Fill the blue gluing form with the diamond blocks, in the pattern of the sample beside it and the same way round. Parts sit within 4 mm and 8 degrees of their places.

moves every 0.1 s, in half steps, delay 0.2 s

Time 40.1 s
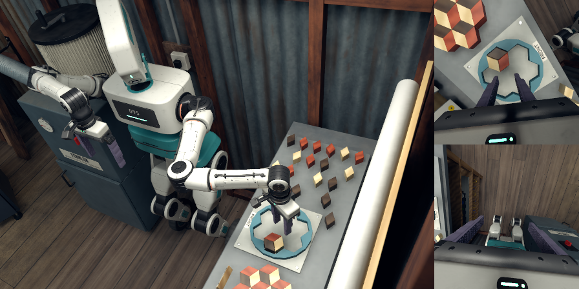C545 R368723469500600500413500548128e318669523 L512781423500600500447500585046e437720438

L573500549
L573500549500498500500
L575500549500498500500
L575500551e568494510
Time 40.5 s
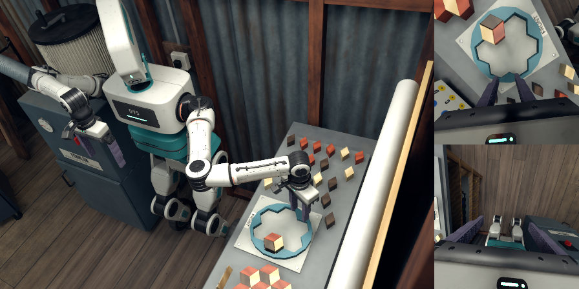C545 R368723469500600500413500549128e318669523 L528781434500600500446500584046e452719437

L571502550500498498500e570494513
L566506544500496498500e566500516
L559508539e559500517
L540510527
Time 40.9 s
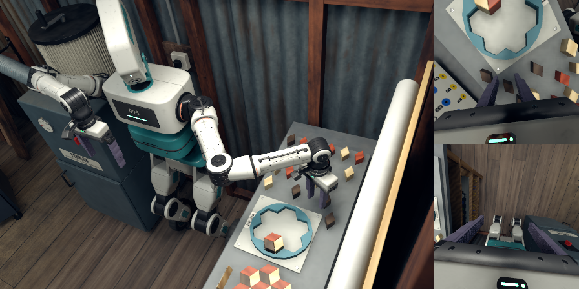C545 R368723469500600500413500549128e318669523 L544781445500600500444500583046e468718439

L520510516500498500500
L509506505
hold
hold
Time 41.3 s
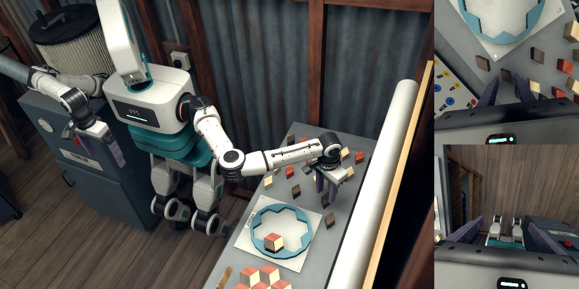C545 R368723469500600500413500549128e318669523 L552783450499600500443500582046e477719442

hold
hold
L500514502500498500500
L502526502500496500500
L502524502500496500500
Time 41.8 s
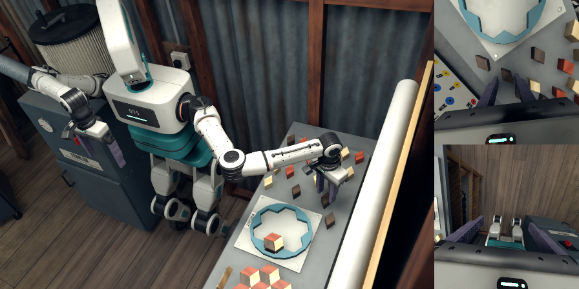C545 R368723469500600500413500549128e318669523 L552784450500600500443500582046e478719442

L500516500
hold
L500502500
L500500500500500500475
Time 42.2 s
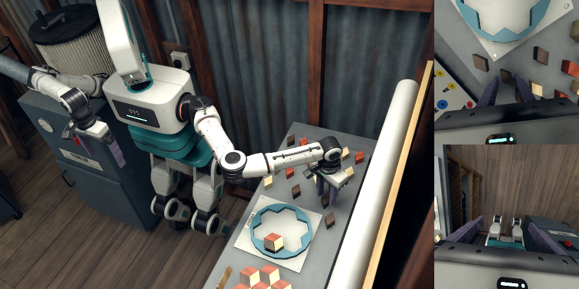C545 R368723469500600500413500548128e318669523 L552788450500600500441500581046e478720442

hold
L500502500
hold
hold
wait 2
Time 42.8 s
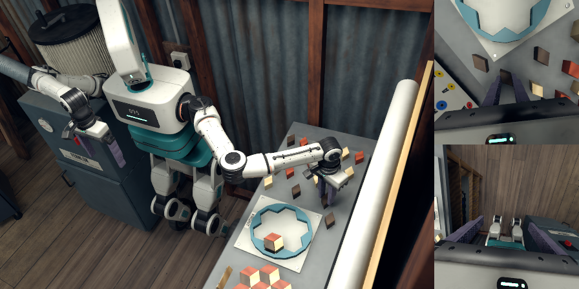C545 R368723469500600500413500549128e318669523 L552789450500600500441500581030e478721442

hold
L500484500
L498466498500498500500
L486450488500488500500
L474444473500476500500
L458456453500468500500
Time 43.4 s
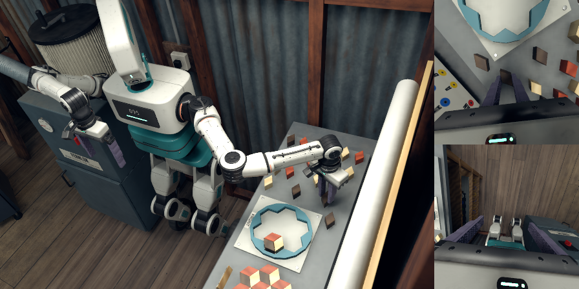C545 R368723469500600500413500549128e318669523 L552785450500600500440500580030e478719442

L442476439500464500500
L435490431500462500500
L435498429500462500500
L435500429500462500500
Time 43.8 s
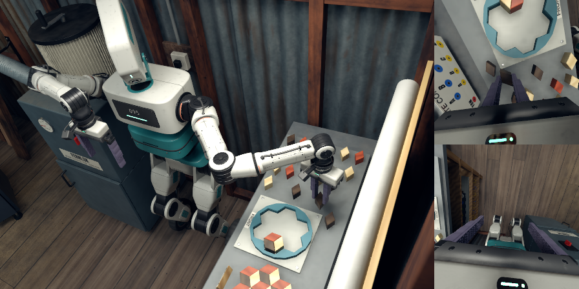C545 R368723469500600500413500549128e318669523 L541776439500600500421500562030e465717439

L435500429498462502500
L435500429498462502500
L437502431500462500500e453498498
Re500500500 L442504437500462500500e458496499
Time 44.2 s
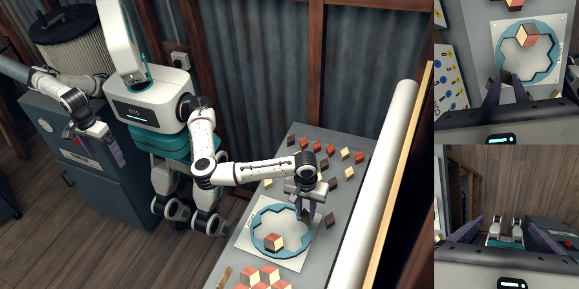C545 R368723469500600500413500549128e318669523 L529776425500600500408500540030e455718437

L451506446498462500500
L467506464498466500500
L481504480500472500500
L493504491500482500500
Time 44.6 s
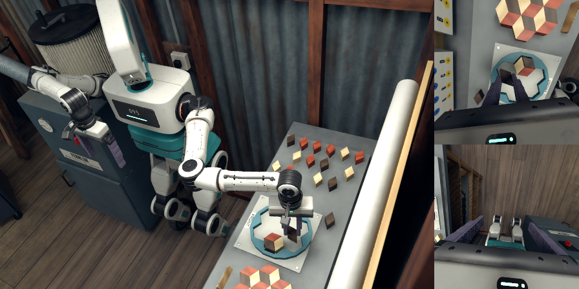C545 R368723469500600500413500549128e318669523 L516776411500600500401500512030e446718437

hold
L500500500
hold
hold
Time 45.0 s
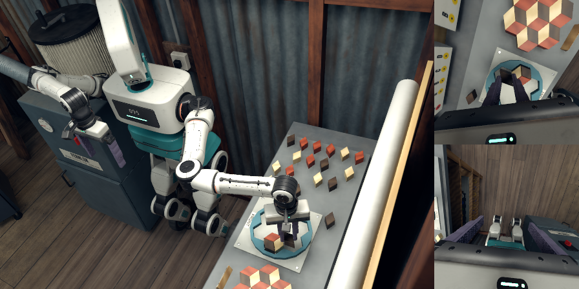C545 R368723469500600500413500548128e318669523 L513777409501600500400501498030e444719438

L500510502
L500522502
L498526502
L496526502
L496522502
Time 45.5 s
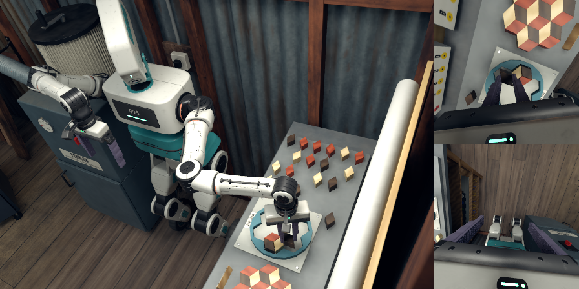C545 R368723469500600500413500548128e318669523 L513779409501600500400501498030e444720437

L498516500
L500512498
L500508498500500502510
L500502500500500500506
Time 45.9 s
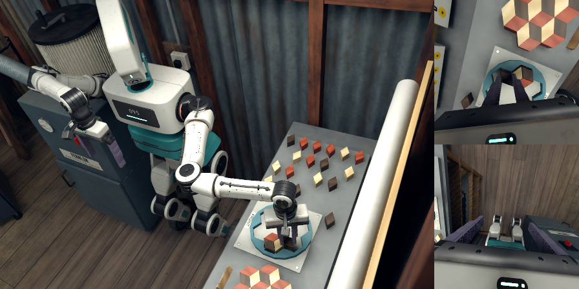C545 R368723469500600500413500548128e318669523 L513784409501600500400501498030e443723438

hold
hold
hold
hold
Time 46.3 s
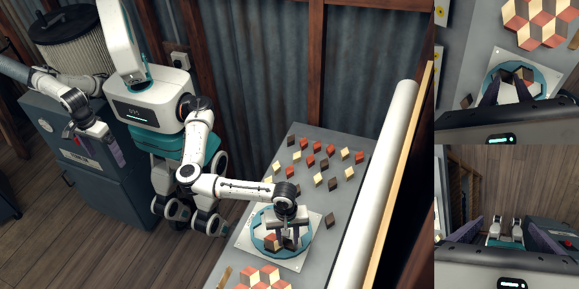C545 R368723469500600500413500549128e318669523 L513785409500600500400500498036e443723438

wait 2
L497488510500500500510
L495478527500502500500
L493480553
L490488578500504502500
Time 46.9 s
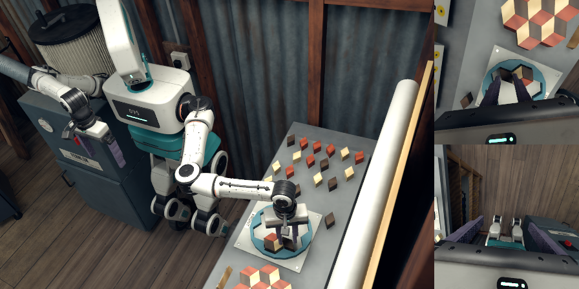C545 R368723469500600500413500549128e318669523 L512783411501600500400501498036e442723438

L488494594e470492506
L487498602500504500500
L485500605502504500500
L485500605502504500500
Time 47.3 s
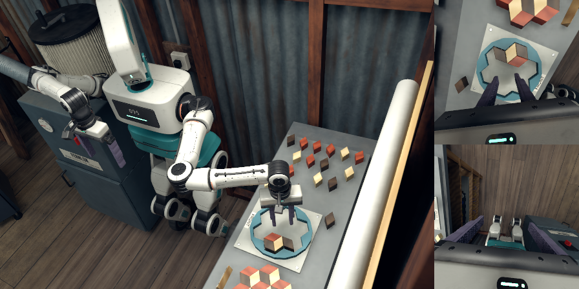C545 R368723469500600500413500548128e318669523 L510781428500600499400500501046e437722438

L485500605502504502500
L485502605502504502500
L485502605502504500500
L487502602502504500500
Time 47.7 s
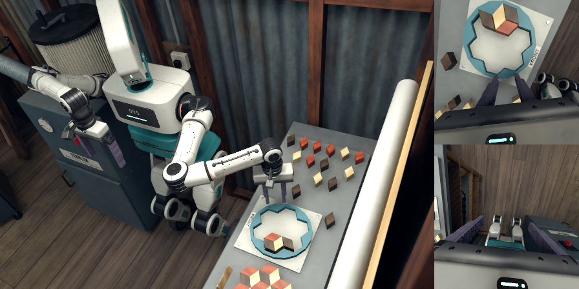C545 R368723469500600500413500549128e318669523 L507781451500600499400500504046e433722439

L487506590502504502500
L491508574
L494510549502502500500
L495512527502502500500
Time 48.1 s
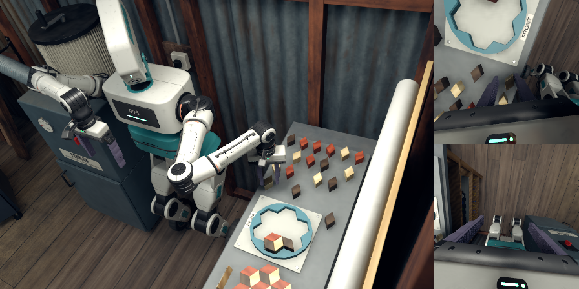C545 R368723469500600500413500549128e318669523 L504782472500600499400500507046e437722438

L499508512
L500502504
hold
hold
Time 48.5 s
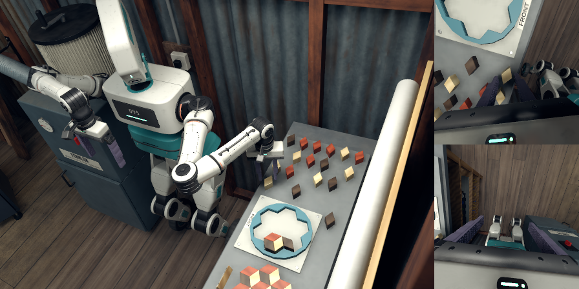C545 R368723469500600500413500549128e318669523 L503784478500600499400500508046e440722438

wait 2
L500512498
L500524498
L500524500
L502516500500500500475
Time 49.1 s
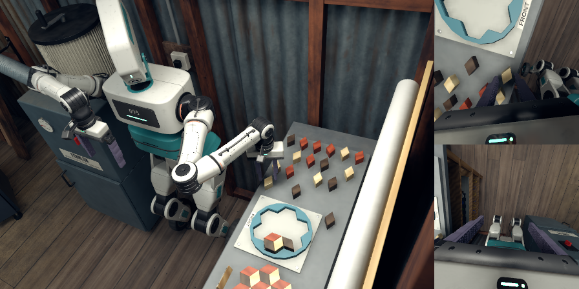C545 R368723469500600500413500549128e318669523 L503785477500600499400500508046e440723438

L500508500
L500504500
hold
hold
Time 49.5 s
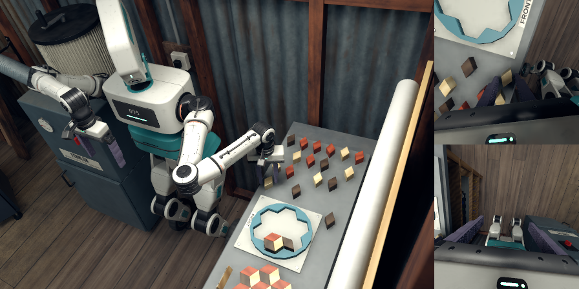C545 R368723469500600500413500549128e318669523 L503789477500600500400500508041e440724438

hold
hold
L500486500
L502468498
L504450483
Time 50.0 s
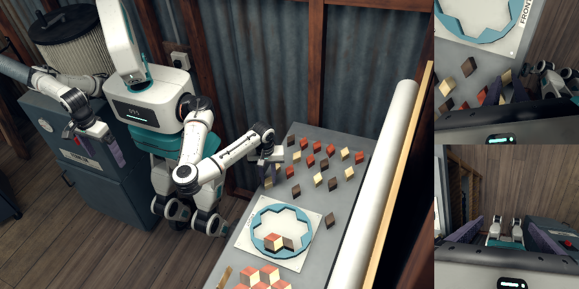C545 R368723469500600500413500549128e318669523 L503788477500600500400500508030e440724438

L510444465
L516456438502498500500
L522474415500496500500
L524490404500496500500
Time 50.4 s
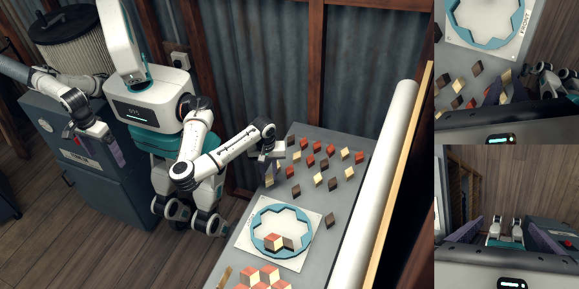C545 R368723469500600500413500549128e318669523 L505778472500600500400500508030e439720438

L526498402498496500500
L526500400498496500500
L526500400498496498500
L526502402498496498500
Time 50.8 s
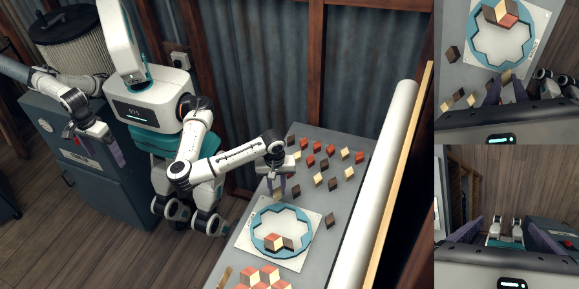C545 R368723469500600500413500548128e318669523 L510775451499600501400499504030e437720438

L528502402
L528502402496496500500
L526502402
L523504412498496498500
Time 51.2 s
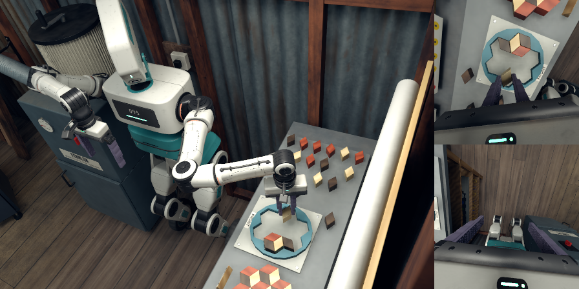C545 R368723469500600500413500549128e318669523 L516775429500600501400500502030e441719438

L519504427498496498500
L514506450
L509508473
L504506487498498500500
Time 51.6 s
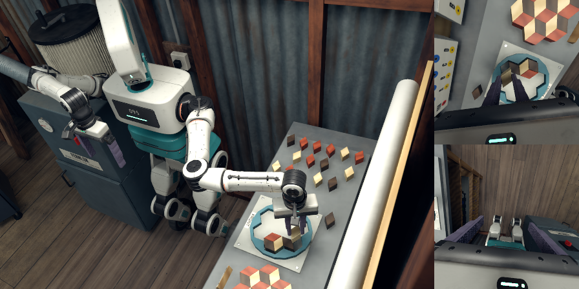C545 R368723469500600500413500548128e318669523 L520776411500600501400500499030e450719437

hold
hold
hold
hold
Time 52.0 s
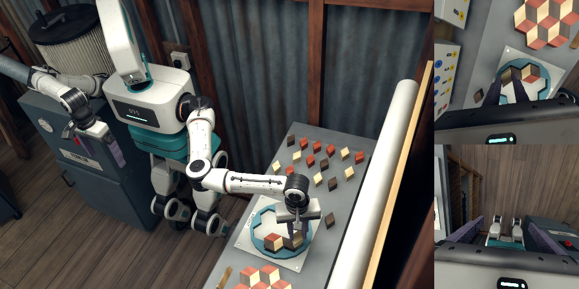C545 R368723469500600500413500549128e318669523 L521777409500600500400500498030e452719437

L500510500
L502520500
L500526500
L496526502
L496524502
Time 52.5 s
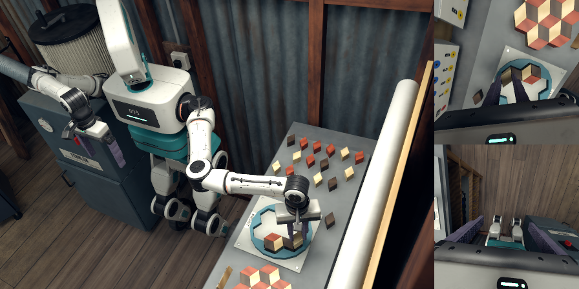C545 R368723469500600500413500549128e318669523 L521779409500600500400500498030e452720437

L498518500
L500512500
L500506500500500500510
L500502500500500500506
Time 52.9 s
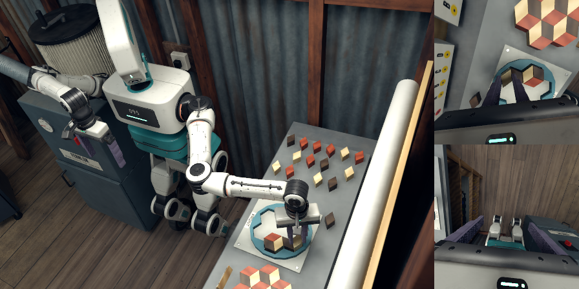C545 R368723469500600500413500548128e318669523 L520784409500600500400500498030e451723437

hold
hold
hold
hold
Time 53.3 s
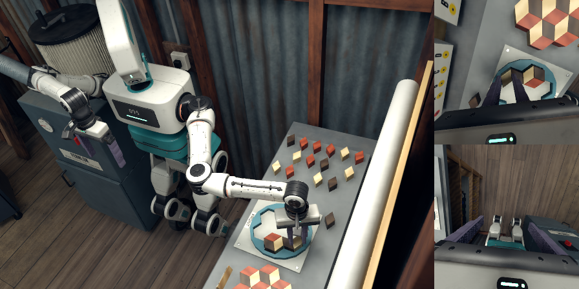C545 R368723469500600500413500548128e318669523 L520785409500600500400500498030e451723437

hold
hold
L509488505500516500510
L520478514500532500500
L533480522500538500500
